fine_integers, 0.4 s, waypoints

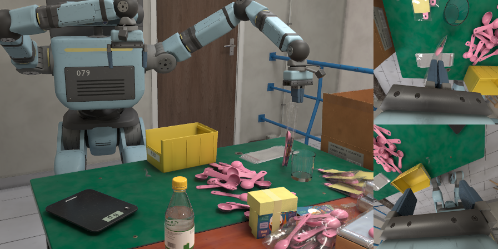R 585 77 396, 0 0 -100, 0 -100 0, 94. L 567 688 253, 11 1 -99, 15 -99 1, 2. Camera 1870 -35 552, -94 22 -27, 23 97 1
58493,7656,39593,31415,-28,3,9400,56664,68803,25306,-31270,-2379,-1688,154

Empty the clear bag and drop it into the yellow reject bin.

58502,7691,39590,31412,-22,-2,9400,56899,76314,21286,-31223,-2393,-1701,14
